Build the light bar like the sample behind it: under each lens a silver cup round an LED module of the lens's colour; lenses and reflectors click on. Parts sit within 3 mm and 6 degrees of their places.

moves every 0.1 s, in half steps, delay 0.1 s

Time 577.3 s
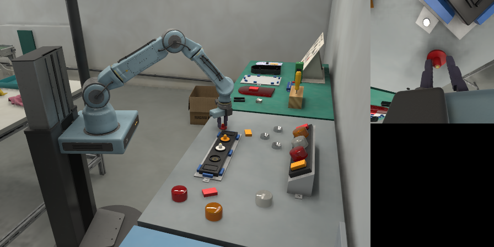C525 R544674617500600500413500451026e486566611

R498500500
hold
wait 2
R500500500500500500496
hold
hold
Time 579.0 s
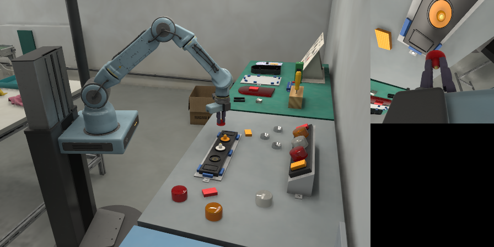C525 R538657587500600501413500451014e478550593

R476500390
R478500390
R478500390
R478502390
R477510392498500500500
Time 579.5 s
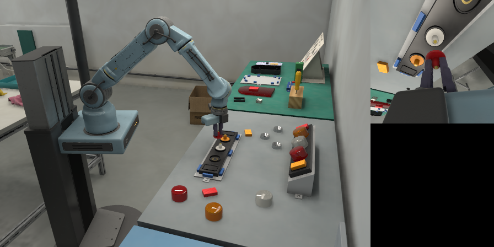C525 R531657557500600501413500451014e476549575

R479522398
R485534429
R491540459
R497528486
hold
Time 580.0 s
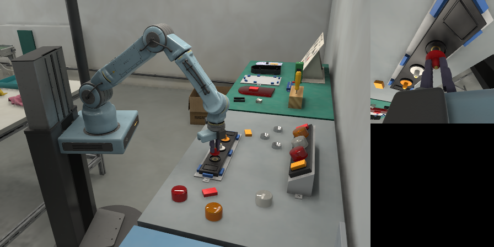C525 R526663535500600500413500451014e476554561

R500500500
hold
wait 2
R502508500
R502518502
R502520502
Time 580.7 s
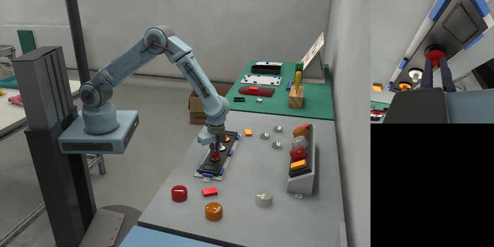C525 R527665534500600500413500451014e477555560

R500514500
R500508500
R500504500500500500510
R502500502500500500509
hold
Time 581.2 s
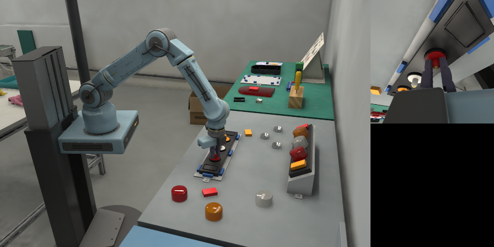C525 R527669534500600500413500451015e478557560

R502500500
hold
hold
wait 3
R504474502
R516452507498496498500
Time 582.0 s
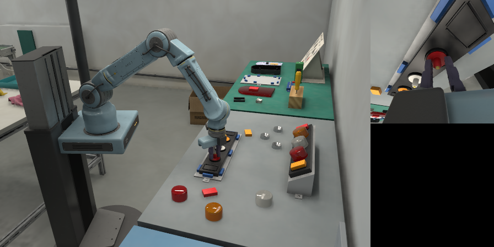C525 R527669535500600500413500451023e478558560

R548462523495486492500
R581490540491478489529
R597504547489474487500
R597506549489472487500
R595506547489472485500
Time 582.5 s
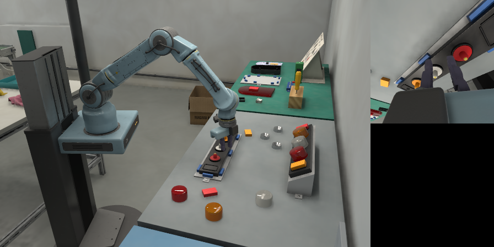C525 R543662542508600494421503438033e481558567

R599506549489472485500
R597506547489474485500
R597506547487474485500
R597506547487474485500
R597504547489474487500
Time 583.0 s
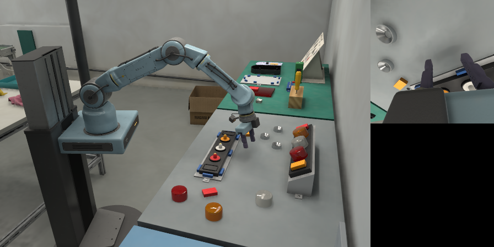C525 R569664555523597488441504420052e491571576

R597504547489472487500
R593506545489474485500
R576504537491480487500
R554502526493484491500
R529502514
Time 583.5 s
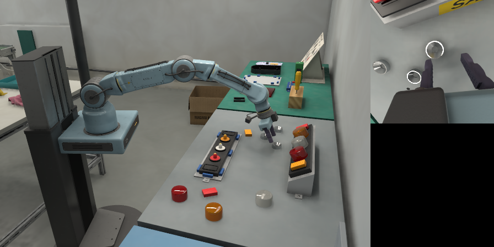C525 R594665567537592485461501408052e499592583

R510502505500498498500
hold
hold
hold
R500522498
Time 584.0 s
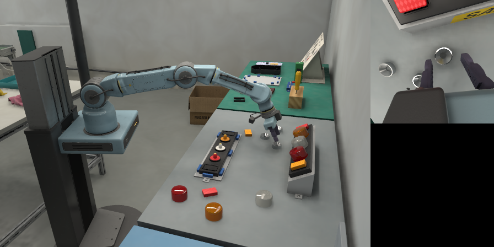C525 R598665569539591485465500406052e500597584

R500542498
R500550498
R500538498
R500524500
R500512500500500500486
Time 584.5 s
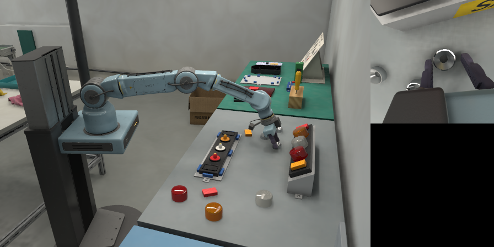C525 R598674569539591485465500406052e501603583

hold
R498500498
hold
hold
hold
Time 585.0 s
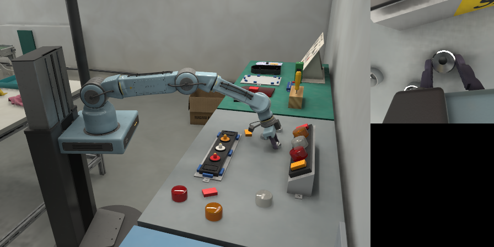C525 R598675568539591485465500406041e501604583

R500500500500500500497
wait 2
R492474499
R482450497
R462446493
R446464492
R435472489
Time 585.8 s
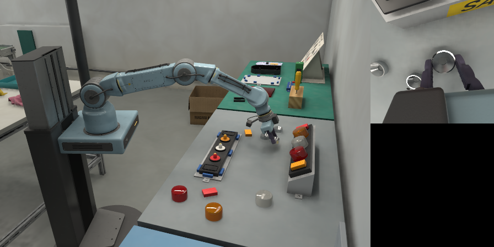C525 R593668568540591485465500406040e498591583

R423480487
R411490484
R403494485
R399496483
R397496483
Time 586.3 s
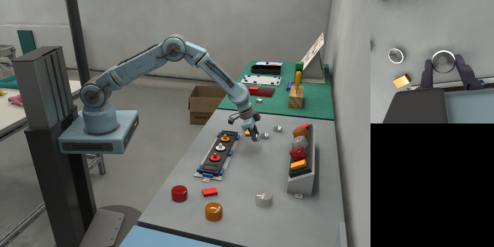C525 R571663564540591485465500406040e488565582

R395498483
R397498483
R401498483
R417498486
R439498490
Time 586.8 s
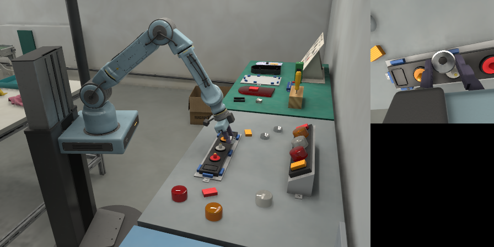C525 R543662559540591485465500406040e477549580

R466500494
hold
hold
hold
hold
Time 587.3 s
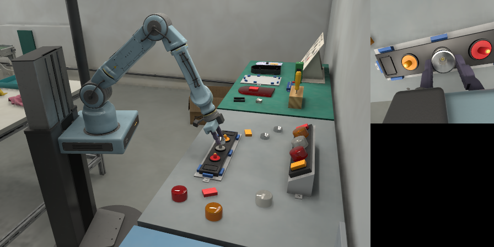C525 R535661558539591485465500406040e474546579

R500518500
R500534500
R502532500
R502522500
R500512500
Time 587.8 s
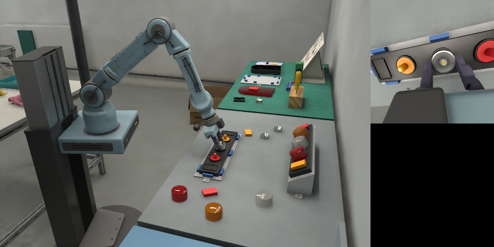C525 R535667558539591485465500406040e477549579

R500504500500500500510
R500500502
R502500504
hold
hold
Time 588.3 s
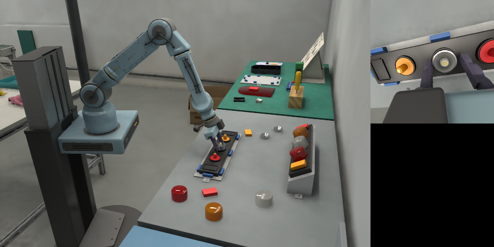C525 R535668558539591485465500406050e478550579

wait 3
R504474502
R513450509500498500500
R542458527502494504500
R573486547501490510500
R588500556501486512500
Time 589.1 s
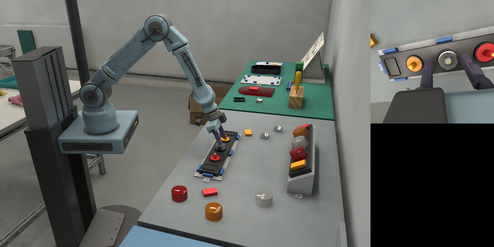C525 R539661561539591487467500406050e475547580

R588500558503486512500e536546500
R588500556503488512500e540554499
R588502556503488510500
R586502556503488510500
R583502552501488510500
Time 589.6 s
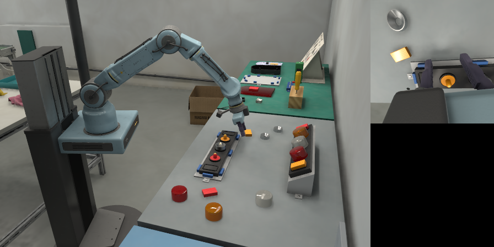C525 R564661577529595493479499402050e486561582

R575504547501490508500
R563504538502492506500
R558506536502492506500
R548516531502494506500
R538524525502496504500
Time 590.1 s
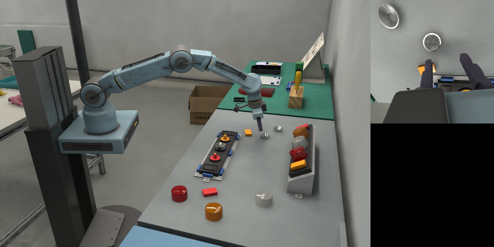C525 R583662589521598497488499401050e496583588

R523518512502498502500
hold
R502500500
hold
hold
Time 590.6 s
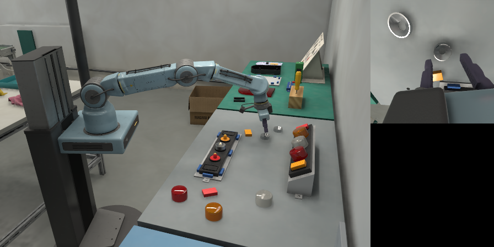C525 R588665592519598498490500400050e500596590

R500516500
R500536498
R500546498
R500542500
R500528500
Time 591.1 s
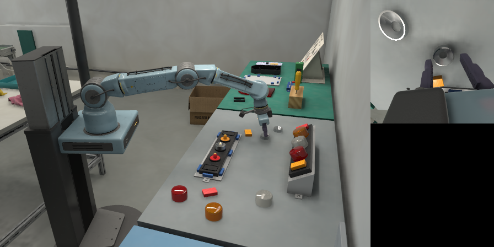C525 R589672592519598498490500401050e500600590

R502512500500500500488
R500502498
hold
hold
R500500498
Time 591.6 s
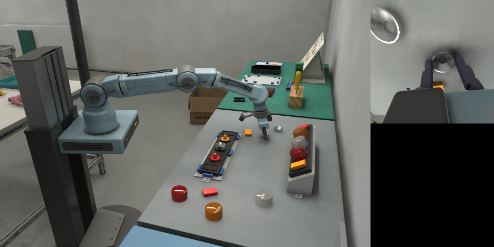C525 R589676592519598498490500400040e501603590

hold
R500500500500500500497
hold
hold
R494476498
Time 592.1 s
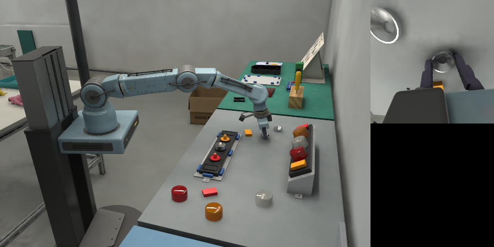C525 R589676592519598498490500401040e501603590

R484454495500502500500
R467448490500506498500
R451460485500508500500
R439468482500508500500
R427478479500510500500
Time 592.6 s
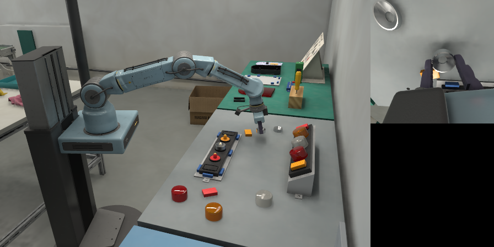C525 R582666590519598498486500401040e497585588

R417486476500514502500
R412492472500516502500
R406496471500516502500
R404496471500514502500
R410496474500514500500
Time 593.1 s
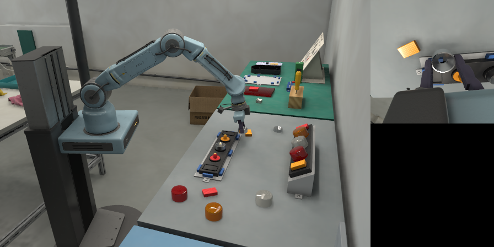C525 R559663583519598495474500404040e486561585

R427496479500512500500
R449496486500508502500
R472500492
hold
hold
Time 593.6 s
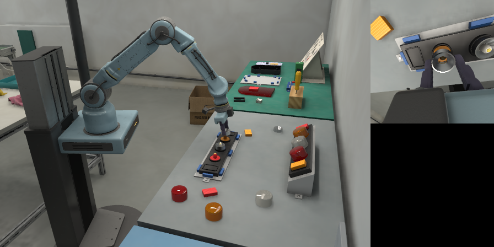C525 R542661578518598493465500406040e479551584

hold
R500518500
R500534500
R500534500
R500522500
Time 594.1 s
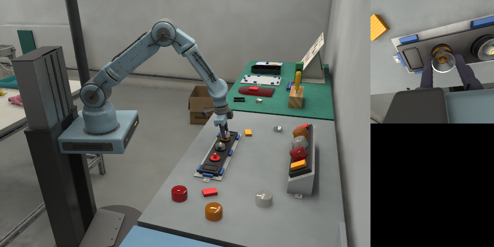C525 R542665578518598493465500406040e480553584

R500512500
R502504500500500500510
R502502502
R502500504
hold
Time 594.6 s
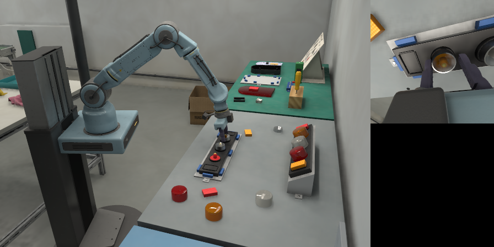C525 R542669578518598493465500406050e482555584

hold
hold
R508474507500498500500
R517450515500494502500
R540452537501488508500
